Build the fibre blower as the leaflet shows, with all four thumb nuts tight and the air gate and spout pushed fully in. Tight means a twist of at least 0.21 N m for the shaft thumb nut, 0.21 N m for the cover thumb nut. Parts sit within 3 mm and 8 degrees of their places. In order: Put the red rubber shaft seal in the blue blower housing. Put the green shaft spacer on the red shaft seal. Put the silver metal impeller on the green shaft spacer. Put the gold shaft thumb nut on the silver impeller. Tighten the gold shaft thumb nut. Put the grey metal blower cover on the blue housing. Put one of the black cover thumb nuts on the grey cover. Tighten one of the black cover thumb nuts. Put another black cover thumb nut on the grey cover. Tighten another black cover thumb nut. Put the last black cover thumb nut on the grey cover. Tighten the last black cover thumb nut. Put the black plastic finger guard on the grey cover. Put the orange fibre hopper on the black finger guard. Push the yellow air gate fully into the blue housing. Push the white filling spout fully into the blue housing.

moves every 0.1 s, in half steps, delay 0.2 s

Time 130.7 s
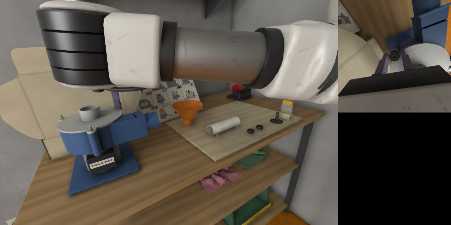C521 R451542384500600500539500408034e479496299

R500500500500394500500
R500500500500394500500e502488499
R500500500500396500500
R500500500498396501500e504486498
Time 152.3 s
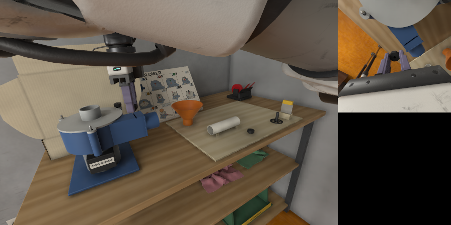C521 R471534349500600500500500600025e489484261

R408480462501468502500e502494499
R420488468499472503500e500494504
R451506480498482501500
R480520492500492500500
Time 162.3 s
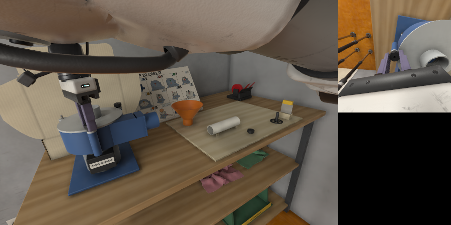C521 R446541339500600500435500576025e490486259

R504500498501606497500
R504500498501606497500e496518500
R504500498499608498500
R504500498499608498500e497514499
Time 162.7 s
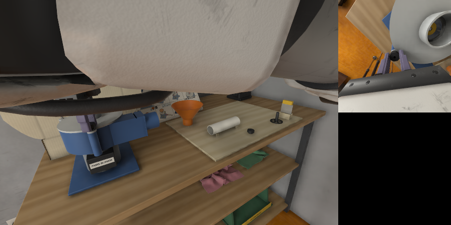C521 R446541339500600500507500600025e489490259

R504500498501606497500
R504500498499606498500e497516499
R504500498499606498500
R504500498501606497500e496514502
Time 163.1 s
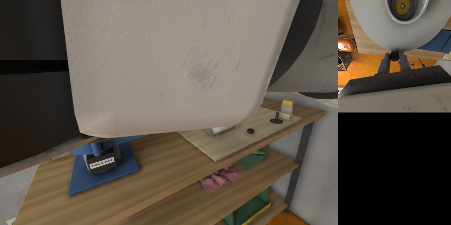C521 R446541339499600500576500565025e488493259

R504500498499606498500
R504500498499606498500e499512498
R502500499501606497500
R502500499499606498500e498510501
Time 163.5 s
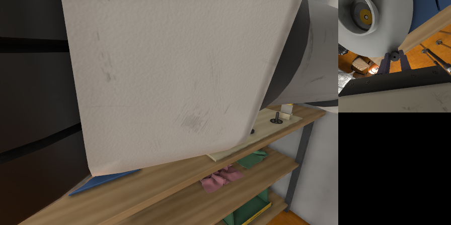C521 R446542339499600500600501493025e487497259

R502500499499606498500
R502500499499606498500e497508504
R502500499499606498500
R502500499499606498500e502490499
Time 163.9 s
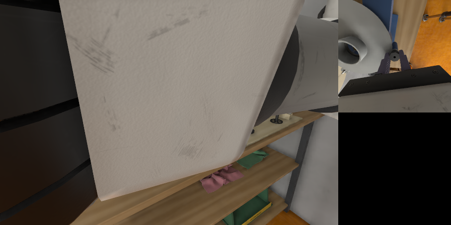C521 R446542339499600500565501424025e487499259

R502500499499606498500e503474501
R502500499499604498500
R502500499499604498500e500502500
R502500499499604498500
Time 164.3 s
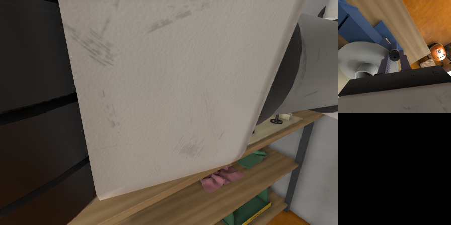C521 R446542339499600500492500400025e487498259

R502500499499598498500e497508504
R502500499499562498500
R502500499499522498500
hold
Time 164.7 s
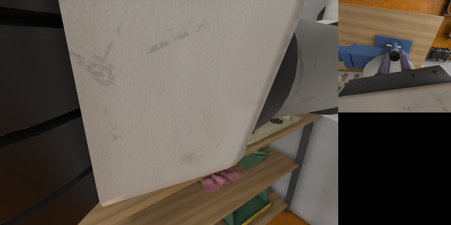C521 R446542339500600500425500433025e487499259

hold
R502500499499500498510
R502500499499500498509
hold
hold
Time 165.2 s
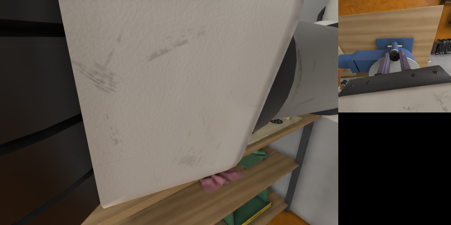C521 R446542339500600500419500442025e487500259

hold
hold
R500500500500476500500
R500500500498434501500e503492496
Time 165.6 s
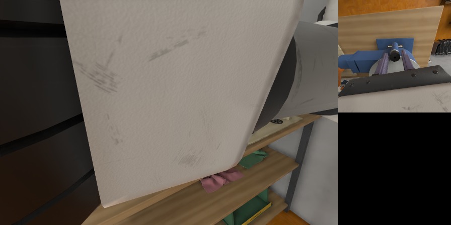C521 R447542339500600500419500441034e487500259

R500500500498406501500
R500500500500396500500e502488499
R500500500500394500500
R500498500498396501500e504484498
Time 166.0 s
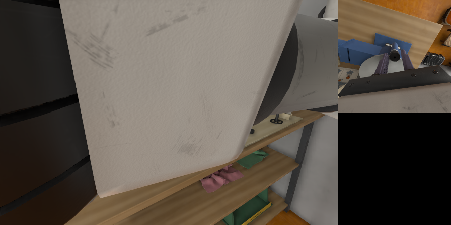C521 R447542339500600500449500414034e487498260

R500500500498396501500
R500500500500394500500e504486498
R500500500501394502500
R500500500498396501500e504484498
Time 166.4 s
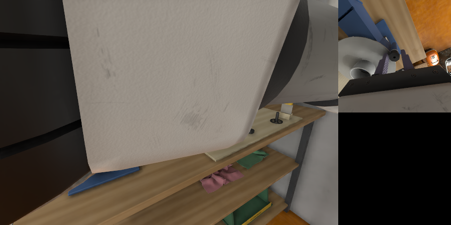C521 R447542339500600500525500403034e487496259

R500500500500396500500
R500500500500396500500e503484501
R500500500500396500500
R500498500498396501500e504480503
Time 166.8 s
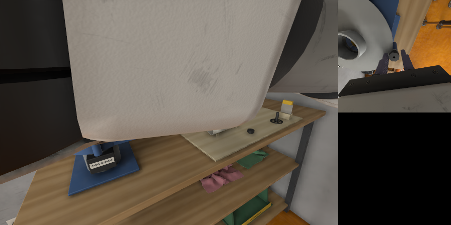C521 R447542339500600500586500450034e488493259

R500500500498394501500
R500500500500394500500e504480503
R500500500500396500500
R500500500500396500500e505476502
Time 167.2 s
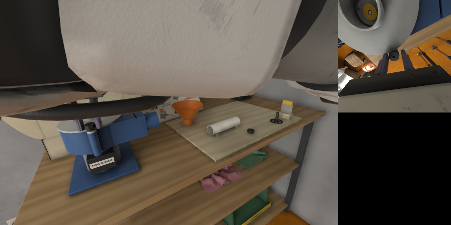C521 R447541339500600500597500526034e489489259

R500500500500396500500
R500500500500396500500e506476503
R500500500500396500500
R500500500498396501500e507474505
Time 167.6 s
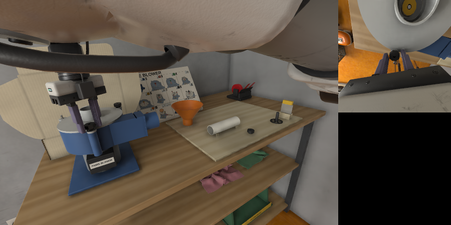C521 R447542339500600500550500586034e490485259

R500500500498394501500e501494502
R500500500500394500500
R500500500500396500500
R500500500500396500500e502496499
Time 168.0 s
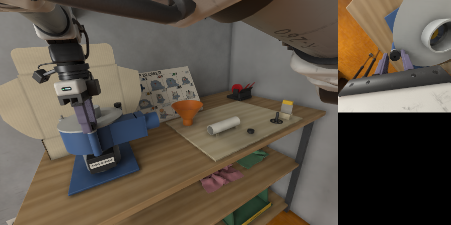C521 R447542339500600500474500597034e491481260

R500500500500396500500e497508499
R500500500498396501500
R500500500498418501500
R500500500500460500500
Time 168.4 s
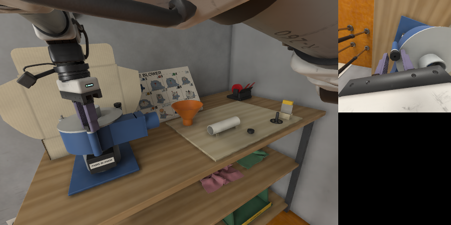C521 R446542339500600500414500550034e491481260

R500500500
hold
R500500500500500500466
hold
